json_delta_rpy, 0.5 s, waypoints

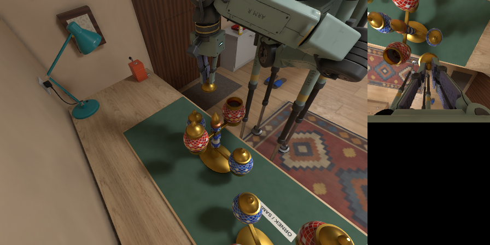R 587 -37 328, 0 -1 -100, 21 -98 1, 12. Base. Camera 926 312 664, -34 -57 -75, -76 63 -14

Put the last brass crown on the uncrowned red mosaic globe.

{"arm": {"position": {"x": -10.3, "y": 97.1, "z": 14.0}, "rotation": {"roll": 0.7, "pitch": 0.0, "yaw": 0.0}, "grip": 0.07}, "base": {"forward": -0.2, "left": -0.2, "turn_left": 0.0}}
